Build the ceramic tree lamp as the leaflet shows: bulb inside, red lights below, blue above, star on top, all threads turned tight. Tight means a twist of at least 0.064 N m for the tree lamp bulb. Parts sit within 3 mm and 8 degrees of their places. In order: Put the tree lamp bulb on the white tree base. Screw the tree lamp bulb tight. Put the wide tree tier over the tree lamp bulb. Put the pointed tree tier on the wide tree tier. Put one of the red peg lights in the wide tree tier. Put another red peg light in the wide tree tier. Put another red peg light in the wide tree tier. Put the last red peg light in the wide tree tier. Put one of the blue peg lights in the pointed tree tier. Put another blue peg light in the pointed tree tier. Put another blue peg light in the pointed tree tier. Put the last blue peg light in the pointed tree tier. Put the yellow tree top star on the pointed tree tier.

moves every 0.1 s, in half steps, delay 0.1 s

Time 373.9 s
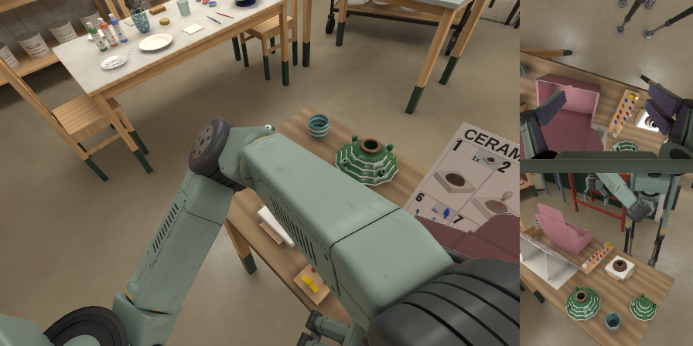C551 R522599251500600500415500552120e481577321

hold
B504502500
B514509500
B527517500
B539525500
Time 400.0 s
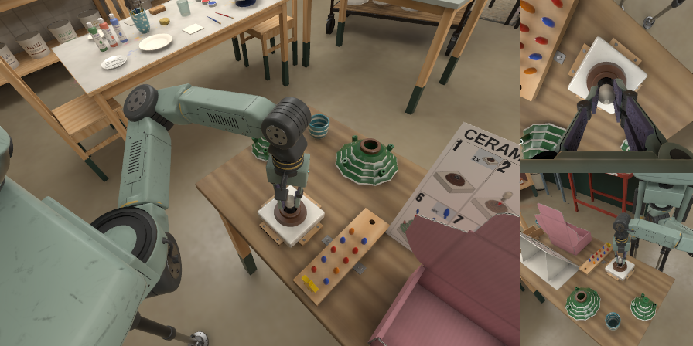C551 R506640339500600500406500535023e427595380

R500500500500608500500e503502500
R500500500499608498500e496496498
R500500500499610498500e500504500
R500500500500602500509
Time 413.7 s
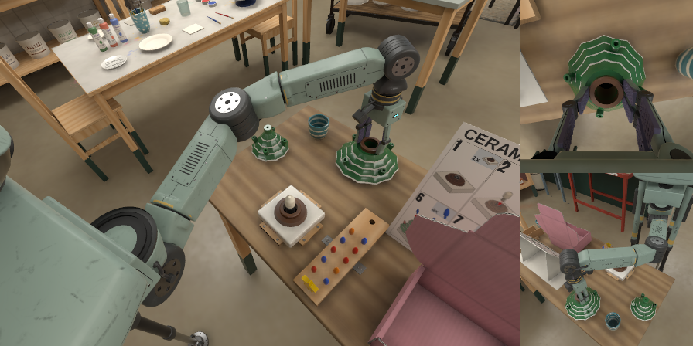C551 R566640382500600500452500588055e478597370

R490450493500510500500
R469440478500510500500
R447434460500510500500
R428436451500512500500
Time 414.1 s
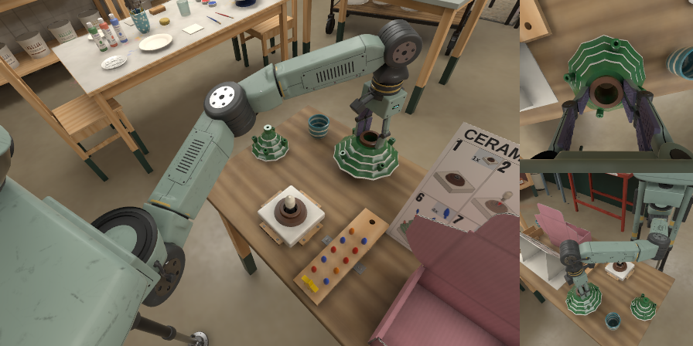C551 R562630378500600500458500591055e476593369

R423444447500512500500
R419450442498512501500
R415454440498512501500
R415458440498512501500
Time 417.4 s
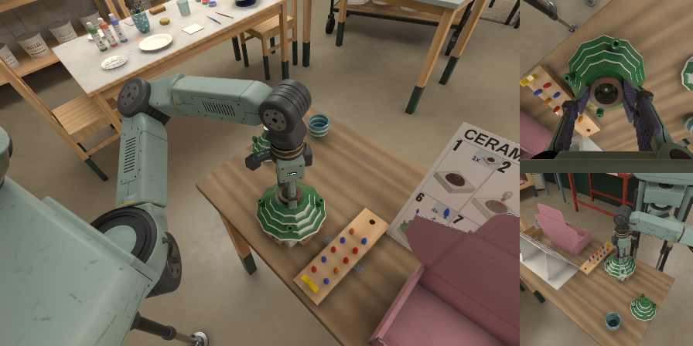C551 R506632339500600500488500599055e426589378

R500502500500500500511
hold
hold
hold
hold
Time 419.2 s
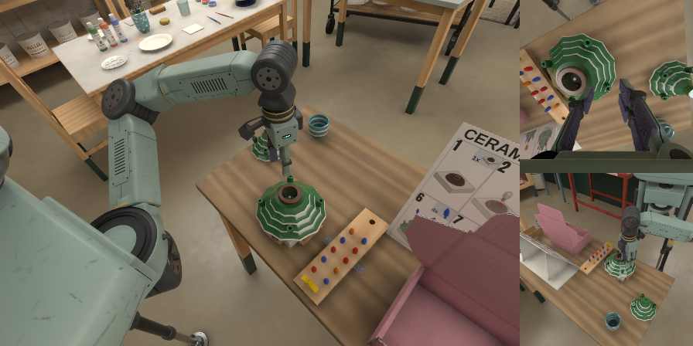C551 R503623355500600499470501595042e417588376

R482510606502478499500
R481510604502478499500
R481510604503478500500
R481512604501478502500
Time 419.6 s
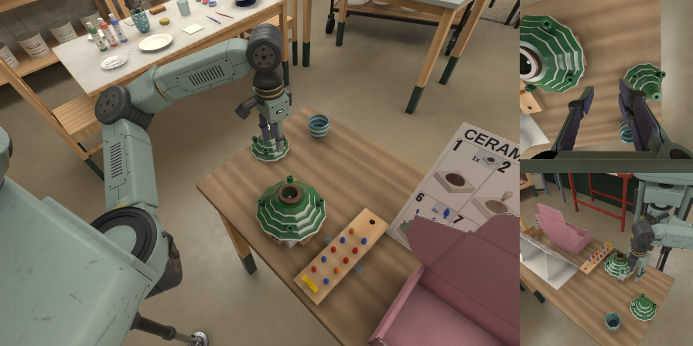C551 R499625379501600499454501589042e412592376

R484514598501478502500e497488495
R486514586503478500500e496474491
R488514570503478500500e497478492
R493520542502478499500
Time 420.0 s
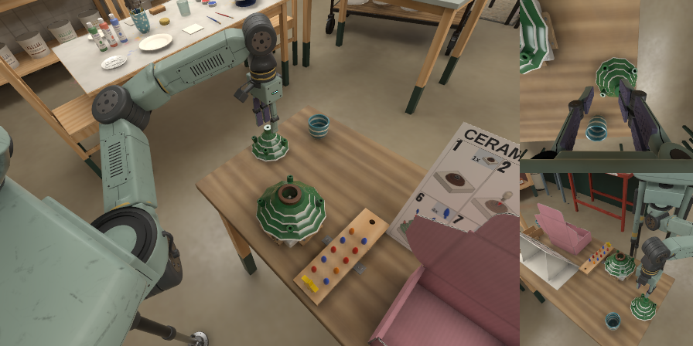C551 R495628399500600499440501580042e411590375

R498520521502482499500
R500512507
hold
hold
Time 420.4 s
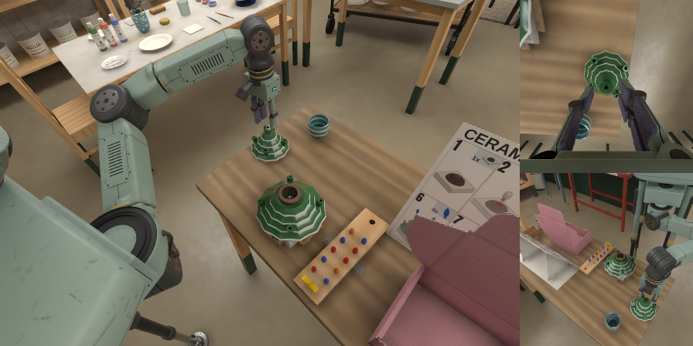C551 R494631405500600499431500572042e411590375

R500500500
R500506500
R499518498
R499528498
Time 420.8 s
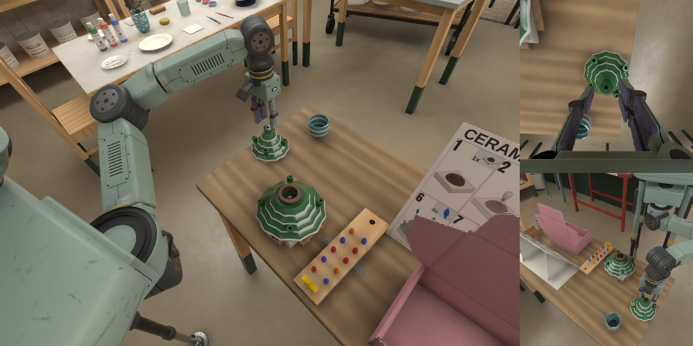C551 R494631405500600500431500573042e411590375

R500530500
R500524500
R500516500
R500510500
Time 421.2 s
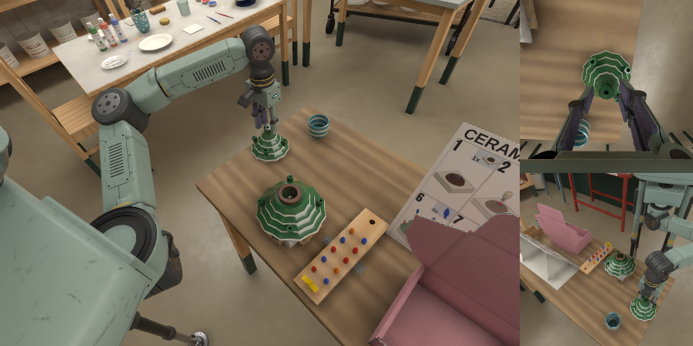C551 R494636405500600500431500573042e410593376

R500506500
hold
hold
R500500500500500500476
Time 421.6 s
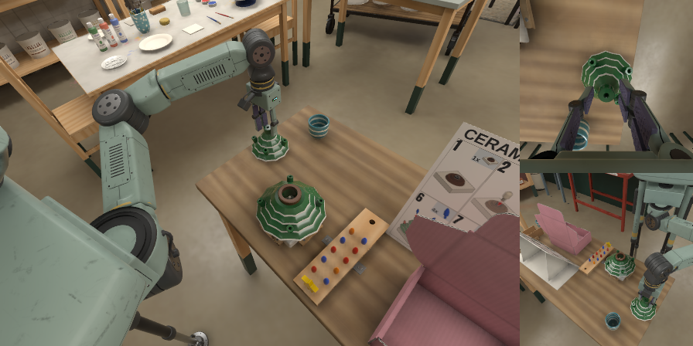C551 R494638405500600500431500573042e410594376

hold
hold
hold
hold
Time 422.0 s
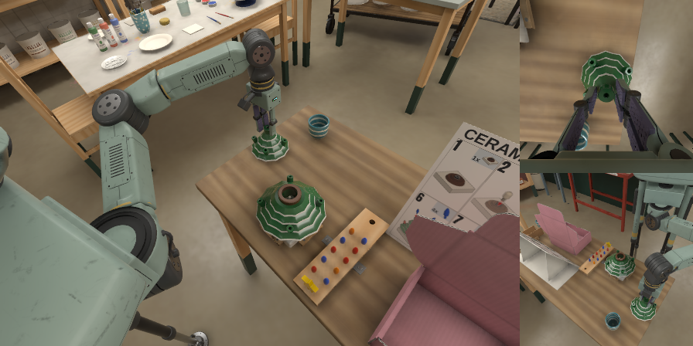C551 R494638405500600500431500573027e410594376

hold
hold
R500500500500500500492
hold
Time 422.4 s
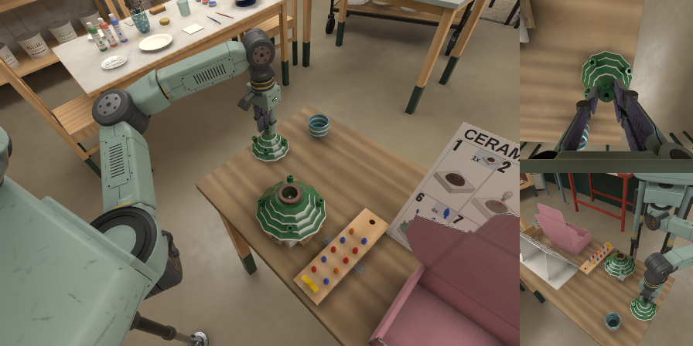C551 R494638405500600500431500573025e410594376

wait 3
R500494500
R500488500
R500482500
R500478500
R500466497500508500500
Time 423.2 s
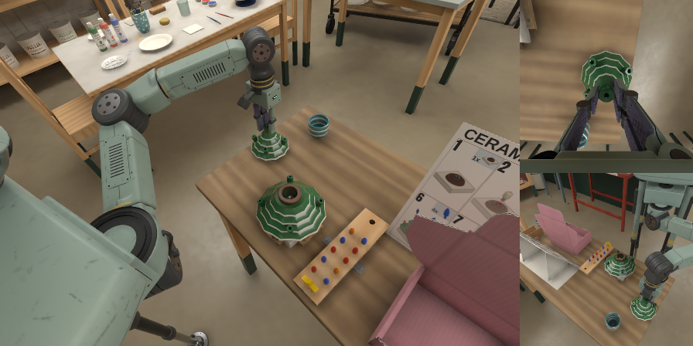C551 R494637405500600500431500573025e410593376

R503456490500514500500
R507446468500518500500
R509438444500520500500
R511436426501520502500
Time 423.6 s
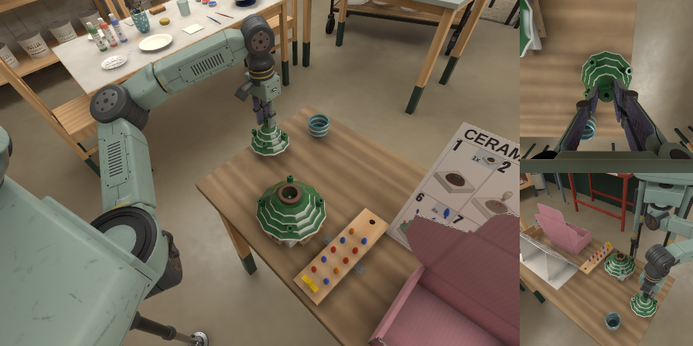C551 R495629402500600500437500578025e411590375

R515438418500518500500
R518446411500518500500
R517452410500520500500
R516454405498520501500
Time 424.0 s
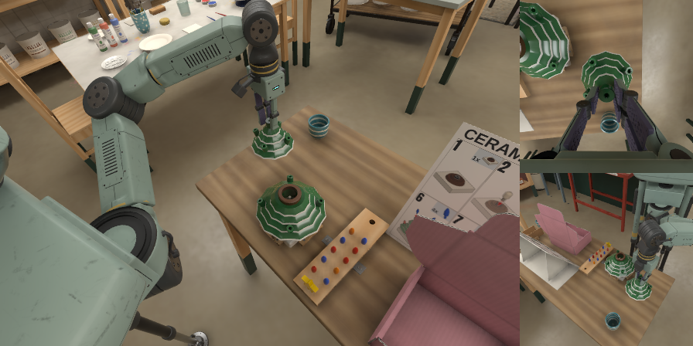C551 R497618388500600500447500585025e412583373

R516456405498518501500e517468490
R519460406497518500500e521466488
R519462403499520498500
R520468400499520498500
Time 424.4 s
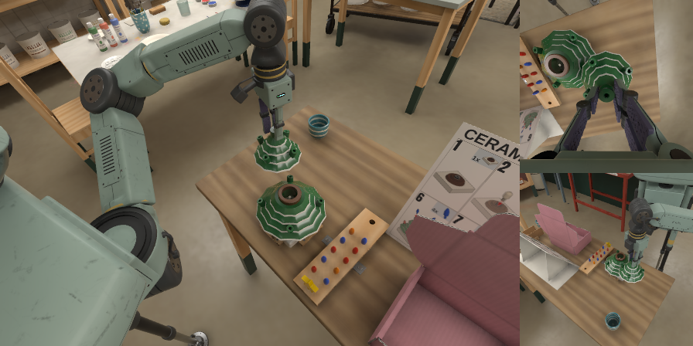C551 R501608367500600500461500592025e416577371

R518474401500520500500
R515486408498518501500
R515498418498518501500e541498505
R510512446497518500500e538526519
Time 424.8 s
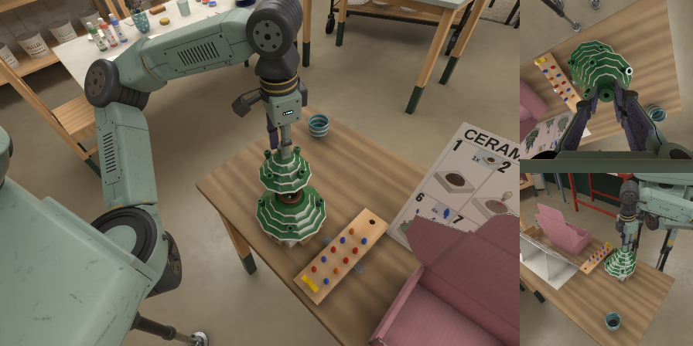C551 R504603346500600501474499597025e422572369

R506520471499518498500e529536523
R503516490500512500500e512522513
Re505506504
hold
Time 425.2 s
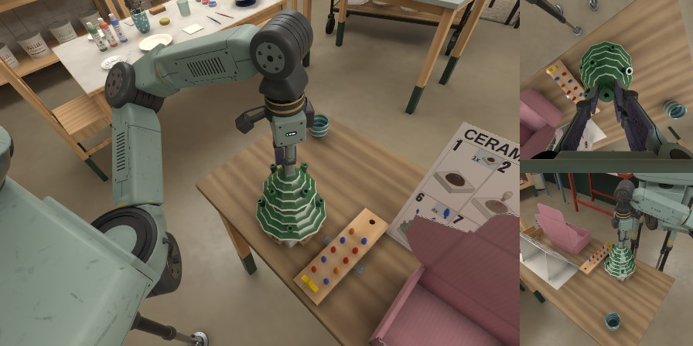C551 R506606339500600500485500599025e428576373

R500498500
R500500500
R500508500
R500514500497500500500
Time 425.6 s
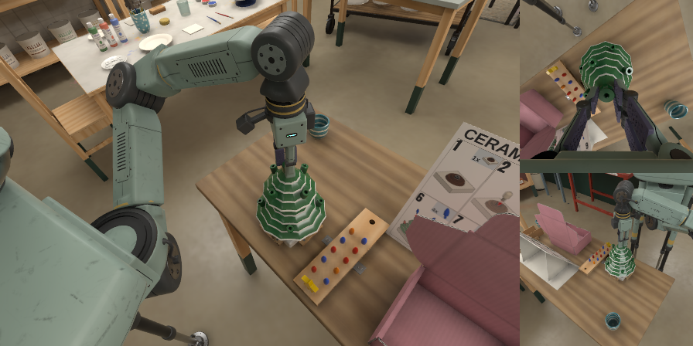C551 R506606339500600500486500599025e428577373

R500516500
R500514500
R500512500
R500510500
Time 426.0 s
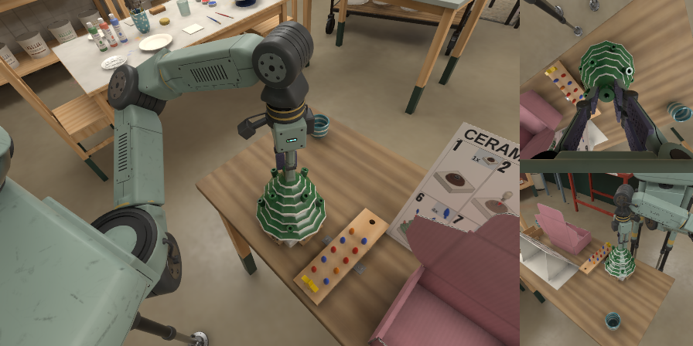C551 R506610339500600499486501599025e428579374

R500510500
R500508500
hold
hold
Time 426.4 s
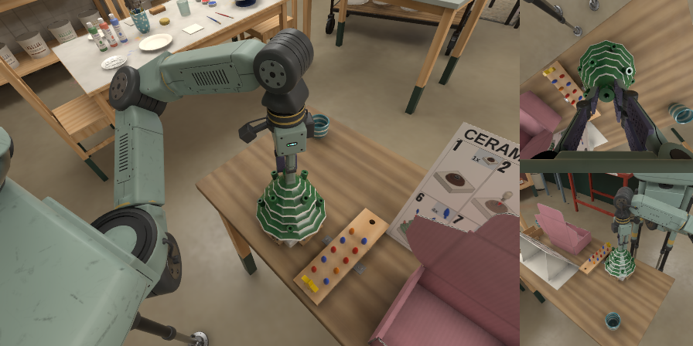C551 R506612339500600499486501599025e428580374

R500502500500500500510
hold
hold
hold
R500498500
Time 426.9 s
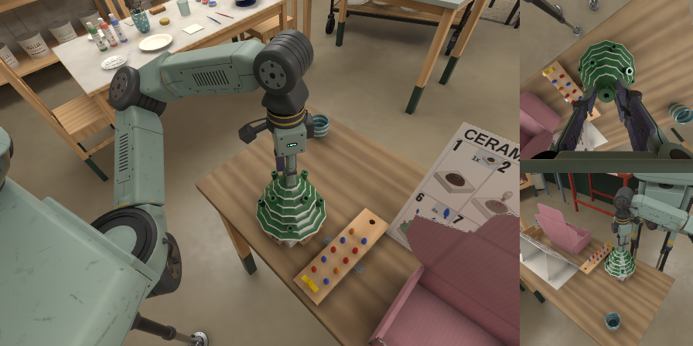C551 R506612339500600499486501599035e428580374

R500494500
R500486500
R500474500e500482493
R500464497500498500484
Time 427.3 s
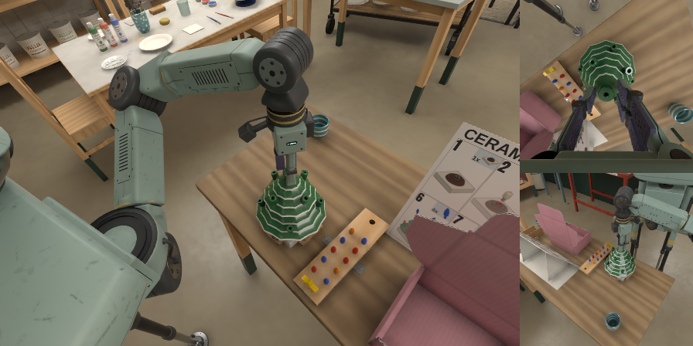C551 R506611339500600499486501599035e428579374

R504460485500486500500
R508466467500474500500
R516496440501468502500e528470485
R524530419501468502500e551490496
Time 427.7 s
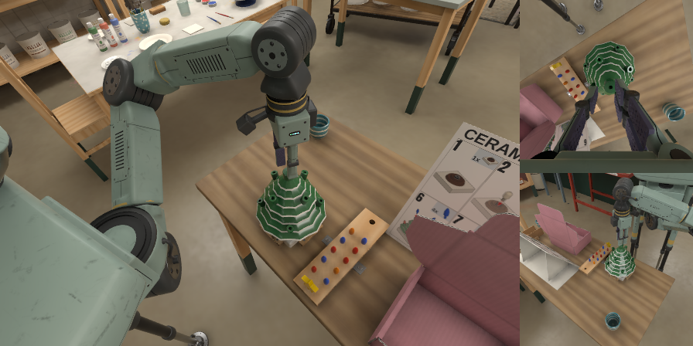C551 R507604336500600499477501597024e429573371

R526556415500468500500e565514508
R524568417500468500500e573526512
R521576419499466498500e574532511
R520578424499468498500e577536509
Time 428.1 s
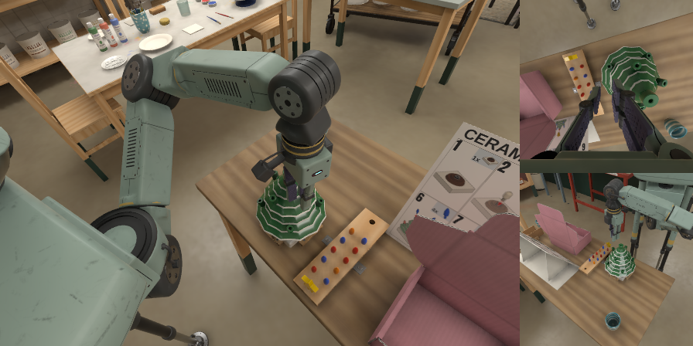C551 R511613319499600500455500589019e441574371

R518584433499468498500e579546507
R517590438499468498500e574546504
R512592455500466500500e550530501
R507586473500466500500e535532504
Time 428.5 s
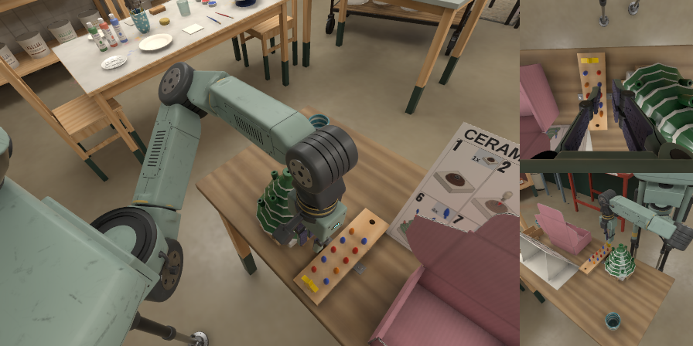C551 R515630304500600500435500576019e457581372

R502568489499468498500e523544511
R500550497499470498500e510536510
R500526500499482498500
hold
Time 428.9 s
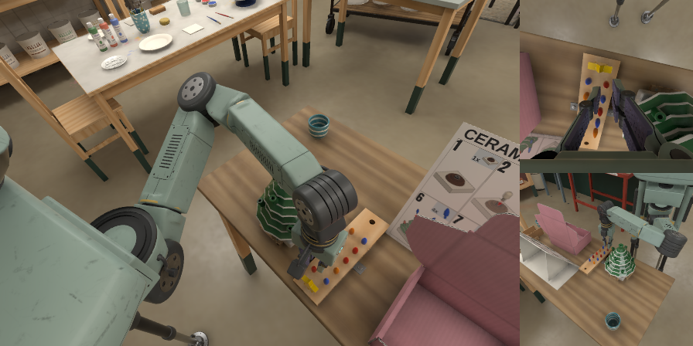C551 R516645301500600500419500559019e463588374

R500500500
R500500500500500500500
R500502500
R500514500
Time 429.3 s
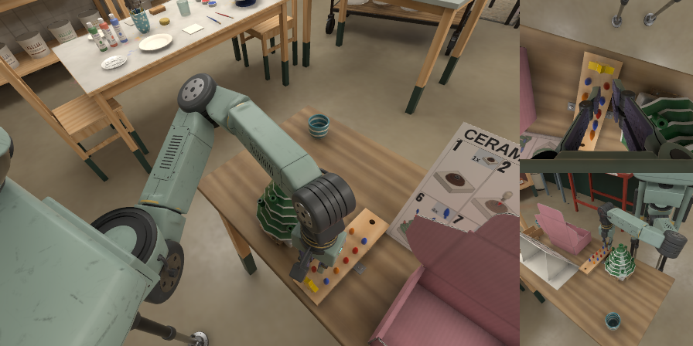C551 R516646301500600500418500557019e463589374

R500526500
R500530500
R500524500
R500518500
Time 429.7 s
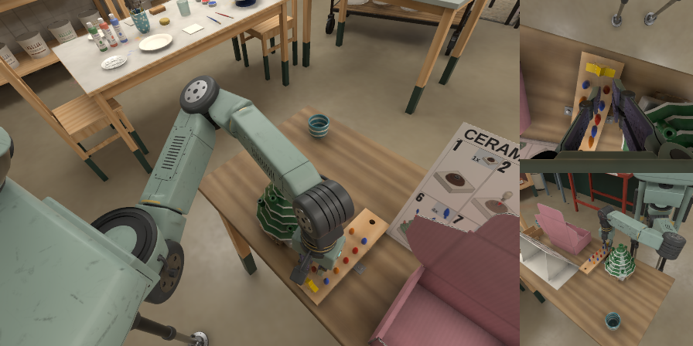C551 R516651301500600500418500557019e463590374

R500512500
R500506500
hold
hold
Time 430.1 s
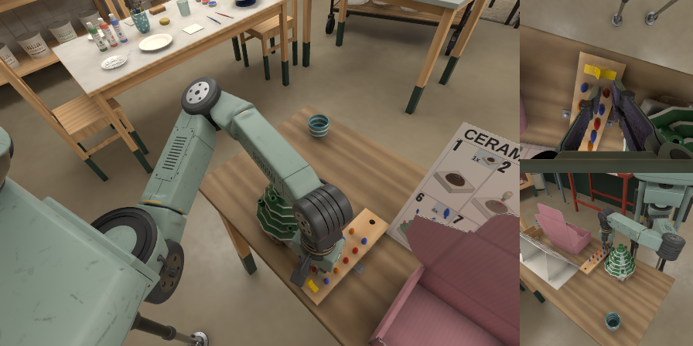C551 R516653301500600500418500557019e464591374

R500500500500500500490
hold
hold
hold
hold
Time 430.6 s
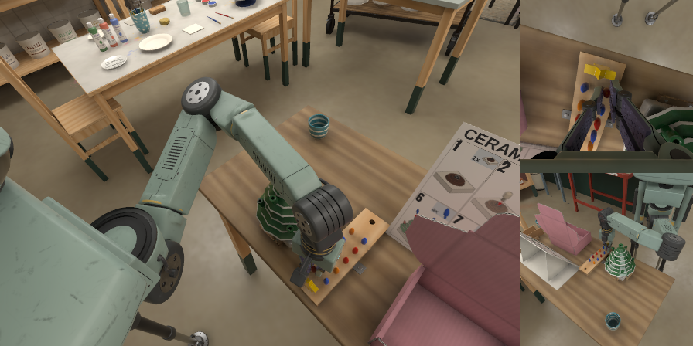C551 R516653301500600500418500557011e464591374

hold
R500500500500500500497
hold
hold
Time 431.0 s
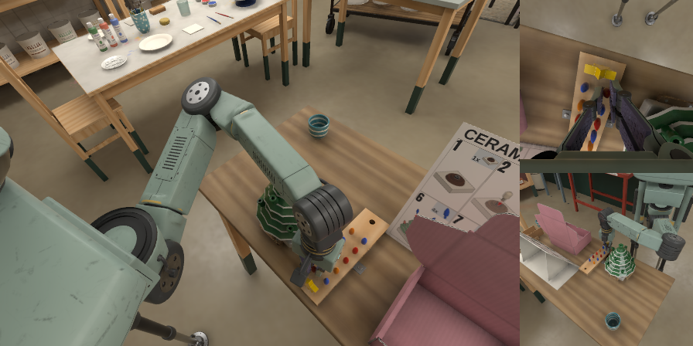C551 R516653301500600500418500557011e464591374

hold
hold
R500494500
R500486500
R500474500
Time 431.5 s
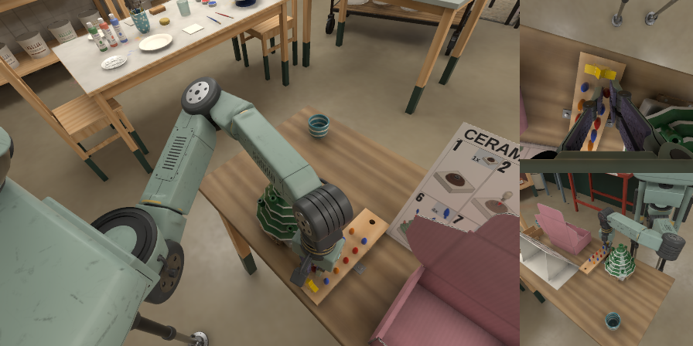C551 R516652301500600500418500557011e464591374

R500464500500498500500
R500460503506486498500
R496462505511472495500e502472489
R488462514514466492500e497484495
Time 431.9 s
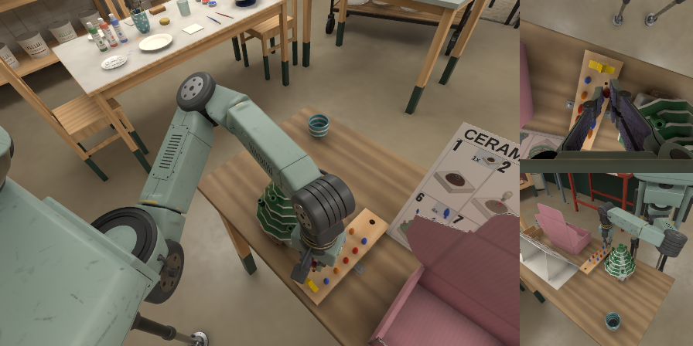C551 R516645301501600503414500551011e463587373

R479460525514464492500e479478498
R470460536515464494500
R466460539515464494500
R466464539517464493500
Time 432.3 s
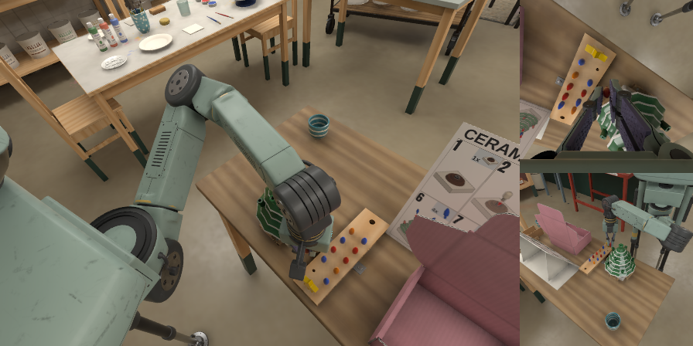C551 R511637307505599514404501528011e458582373

R470468536515464494500
R473478534515464494500e476490500
R478486531514464492500e488500501
R486502522514464492500e499486491
